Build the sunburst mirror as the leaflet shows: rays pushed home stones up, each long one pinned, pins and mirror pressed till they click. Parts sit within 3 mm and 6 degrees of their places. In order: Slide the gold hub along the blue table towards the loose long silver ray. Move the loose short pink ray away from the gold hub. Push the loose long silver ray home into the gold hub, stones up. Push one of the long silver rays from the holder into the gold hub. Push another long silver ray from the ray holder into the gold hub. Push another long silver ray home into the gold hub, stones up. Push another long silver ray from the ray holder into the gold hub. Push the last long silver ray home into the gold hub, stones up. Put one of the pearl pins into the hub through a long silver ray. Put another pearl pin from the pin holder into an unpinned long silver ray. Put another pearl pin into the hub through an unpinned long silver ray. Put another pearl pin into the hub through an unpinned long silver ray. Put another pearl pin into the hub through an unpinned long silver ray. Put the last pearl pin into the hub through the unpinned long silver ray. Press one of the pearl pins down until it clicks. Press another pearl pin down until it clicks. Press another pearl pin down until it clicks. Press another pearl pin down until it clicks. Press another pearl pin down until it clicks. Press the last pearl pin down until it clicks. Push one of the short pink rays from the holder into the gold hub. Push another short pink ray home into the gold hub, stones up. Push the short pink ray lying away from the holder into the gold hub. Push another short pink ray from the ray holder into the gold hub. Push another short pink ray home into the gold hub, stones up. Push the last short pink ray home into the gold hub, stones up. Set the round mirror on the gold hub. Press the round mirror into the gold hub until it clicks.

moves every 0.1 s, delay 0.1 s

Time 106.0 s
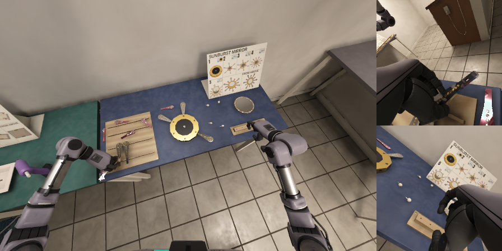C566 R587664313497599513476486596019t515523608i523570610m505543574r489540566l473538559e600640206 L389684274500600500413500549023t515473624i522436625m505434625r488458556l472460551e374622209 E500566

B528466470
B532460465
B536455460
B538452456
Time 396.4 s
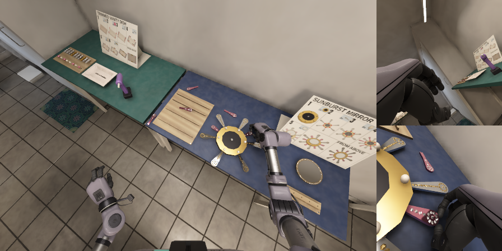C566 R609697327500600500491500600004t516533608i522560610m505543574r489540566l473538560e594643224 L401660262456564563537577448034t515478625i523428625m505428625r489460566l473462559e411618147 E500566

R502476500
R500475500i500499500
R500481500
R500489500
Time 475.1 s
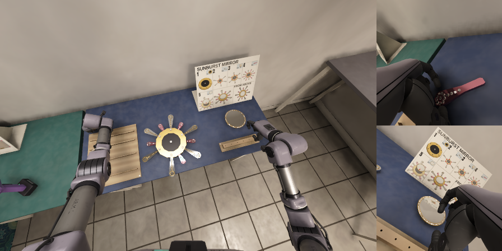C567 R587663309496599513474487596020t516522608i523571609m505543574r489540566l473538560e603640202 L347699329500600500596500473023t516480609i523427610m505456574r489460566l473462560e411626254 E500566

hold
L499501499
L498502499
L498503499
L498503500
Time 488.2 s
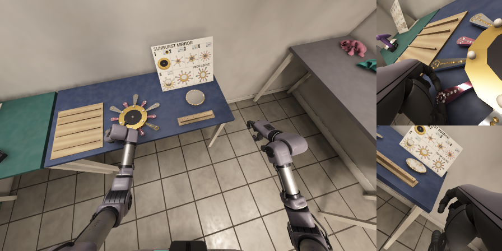C566 R588665310496599513476487596020t516522608i523571609m505543574r489540566l473538560e602641203 L387698314500600498597500477012t515473609i522437610m505455562r488457556l472460551e428650229 E500566

L502500503
L502500504
L502500504500499500500
L502501504
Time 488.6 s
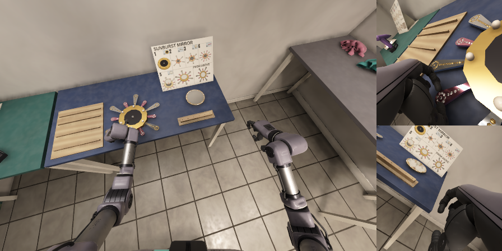C567 R588665310496599513476487596020t516522608i523571609m505543574r489540566l473538560e602641203 L388698315500600497597500477012t515473609i522437610m505455562r488457556l472460551e429650230 E500566

L501501504
L500500500
hold
hold
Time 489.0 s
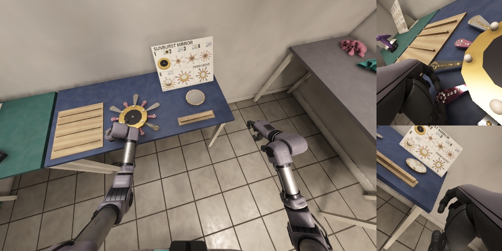C567 R588665310496599513476487596020t516522608i523571609m505543574r489540566l473538560e602641203 L388698316500600498597500478012t515473609i522437610m505455562r488457556l472460551e429649231 E500566

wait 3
L500501500t503487494i499512494
Lt501496499i500504499
Lt500501500i500499500
hold
Lt500502500i500498500
Li500498500
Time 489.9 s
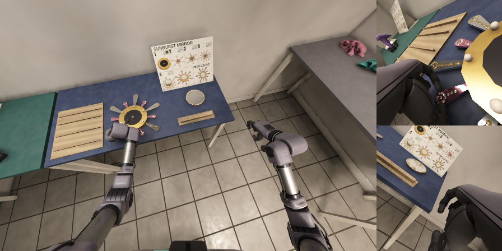C566 R588665310496599513476487596020t516522608i523571609m505543574r489540566l473538560e602641203 L388698316500600497598500478014t515474609i522436610m505455562r488457556l472460551e429649231 E500566

Lt500504500i500496500
Lt500505500i500493500m500501504r500501503l500501503
Lt500503500m500502507r500503506l500501504
Lm500502507r500503507l500501504
L499499500m500500506r500501506l500501504
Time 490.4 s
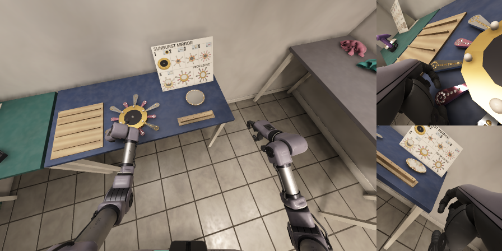C566 R588665310496599513476487596020t516522608i523571609m505543574r489540566l473538560e602641203 L388698316500600497598500478021t515479609i523430610m505457566r488458559l473461554e429649231 E500566

L500494500t501499500m500499505r500500504l500501504
L500488500
L500480500l500501502
L499475500m500500501r500500501
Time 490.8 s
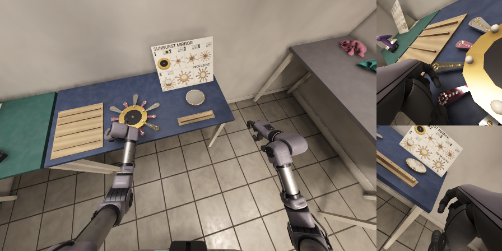C566 R588665310496599513476487596020t516522608i523571609m505543574r489540566l473538560e602641203 L388695316500600497598500478021t516478609i523429610m505457573r489460565l473462558e429649231 E500566

L499478500
L500486500
L501494500
hold
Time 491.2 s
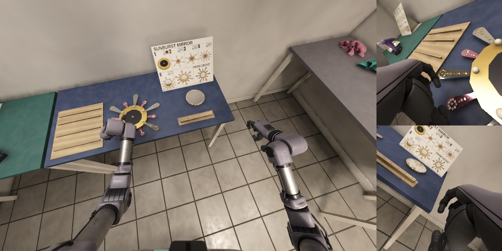C566 R588665310496599513476487596020t516522608i523571609m505543574r489540566l473538560e602641203 L388687316500600498598500478020t516478609i523429610m505457574r489460566l473463559e428649231 E500566

hold
L500499500i500501500
L500496500t500497500i500504500
L499494499t499493500i499507500
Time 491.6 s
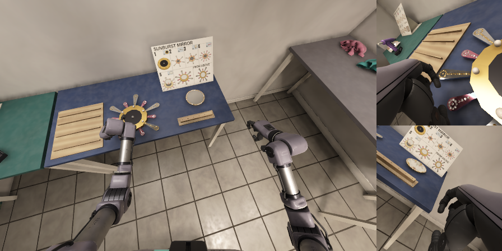C566 R588665310496599513476487596020t516522608i523571609m505543574r489540566l473538560e602641203 L388686316500600497598500478020t516478609i523429610m505457574r489460566l473463559e428649231 E500566

L498498497t500490500
L498503494501499500500i500505500
L497508490502498500500t500497500
L495511488501498500500t500502498i499505498m500500499r500500499l500500499
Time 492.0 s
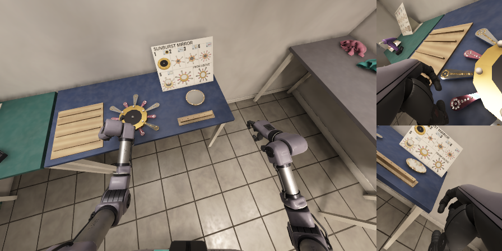C566 R588665310496599513476487596020t516522608i523571609m505543574r489540566l473538560e602641203 L387685314500600499598500479007t516468609i522436610m505457574r489460566l473463559e427649230 E500566

L496509490501498500500t500506500i500502500m500500501r500501500l500499500
L497505494t500501500i500502500m500500501r500500501
Lt500496501r500500501l500500501
L500501499t501492497i500506497m500500498r500500499l500500499
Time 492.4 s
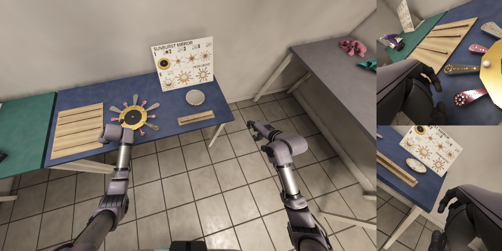C566 R588665310496599513476487596020t516522608i523571609m505543574r489540566l473538560e602641203 L385689310500600500598500481008t516471609i522440609m505457575r489460566l473462559e425650225 E500566

Lt500499499i500501500m500500499r500500499l500501500
Lt500499499i500501500
L500501500t499501502i500497502m500500501r500500501l500500501
L500507501
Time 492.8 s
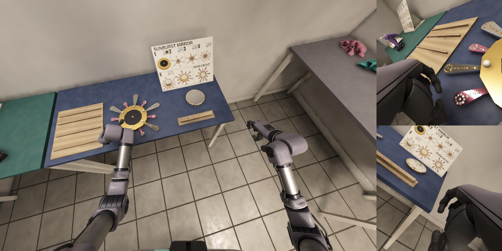C566 R588665310496599513476487596020t516522608i523571609m505543574r489540566l473538560e602641203 L386689310500600500598500481003t516467607i522442609m505457574r489460566l473463559e425650225 E500566

L500514501t500500501
L500518500
L500519500
L500517500
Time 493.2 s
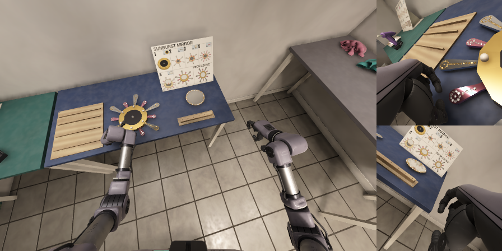C566 R588665310496599513476487596020t516522608i523571609m505543574r489540566l473538560e602641203 L386695310500600500598500481004t516467609i522440610m505457574r489460566l473462560e426651225 E500566

L501513500
L501507500
hold
hold
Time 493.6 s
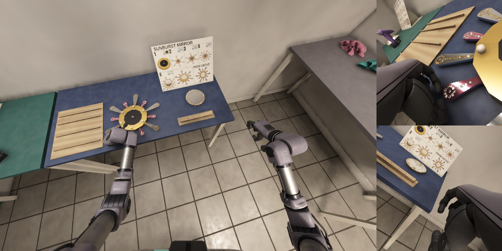C566 R588665310496599513476487596020t516522608i523571609m505543574r489540566l473538560e602641203 L386700311500600500598500481004t516467609i522440610m505457574r489460566l473462560e427651225 E500566

hold
L500500501
L501500503
L502500504
L502500505
L502500505
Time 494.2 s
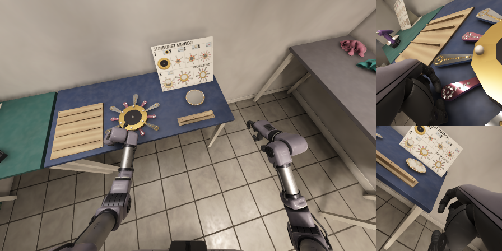C566 R588665310496599513476487596020t516522608i523571609m505543574r489540566l473538560e602641203 L386700311500600500598500481004t516467609i522440610m505457574r489460566l473462560e428651226 E500566

L502500504
L502500504
L501500503
L501500502
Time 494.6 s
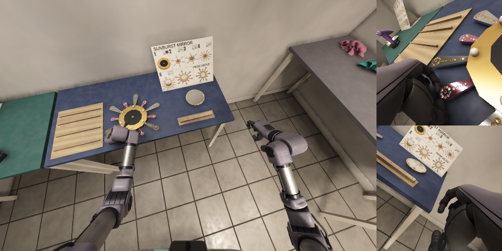C566 R588665310496599513476487596020t516522608i523571609m505543574r489540566l473538560e602641203 L387700313500600500598500481004t516467609i522440610m505457574r489460566l473462560e429650228 E500566

hold
hold
hold
L498499498
L497496495
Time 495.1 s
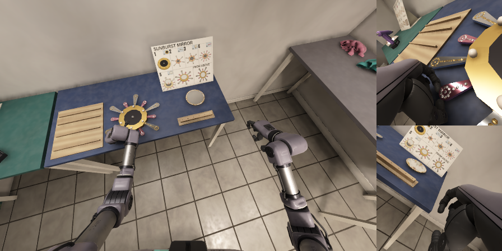C566 R588665310496599513476487596020t516522608i523571609m505543574r489540566l473538560e602641203 L387700314500600500598500481004t516467609i522440610m505457574r489460566l473462560e429650229 E500566

L498486495
L499477498
L500476501
L500480501
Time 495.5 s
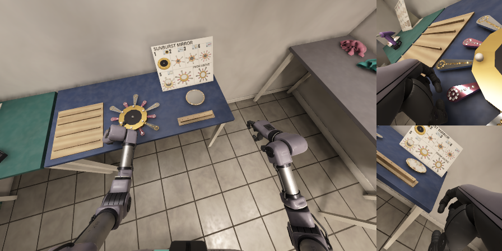C567 R588665310496599513476487596020t516522608i523571609m505543574r489540566l473538560e602641203 L387694312500600500598500481004t516467609i522440610m505457574r489460566l473462560e427650227 E500566

L500490500
hold
L500500500
hold
L500499500
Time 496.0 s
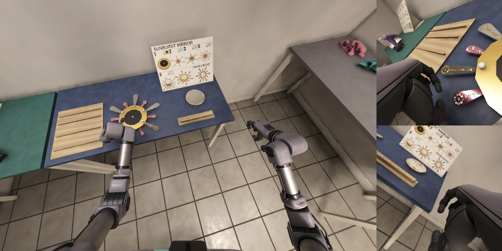C566 R588665310496599513476487596020t516522608i523571609m505543574r489540566l473538560e602641203 L387689313500600500598500481004t516467609i522440610m505457574r489460566l473462560e426650227 E500566

L500495499
L500490500
L500488500
L500489500
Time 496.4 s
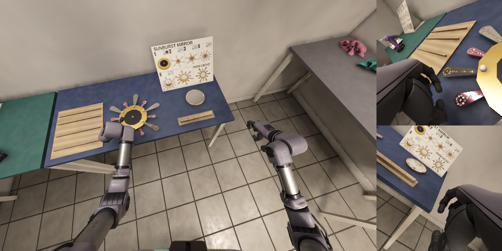C567 R588665310496599513476487596020t516522608i523571609m505543574r489540566l473538560e602641203 L387686312500600500598500481004t516467609i522440610m505457574r489460566l473462560e426650228 E500566

L500493500
hold
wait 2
Lt499503504i500495506
Lt499515512i501482514
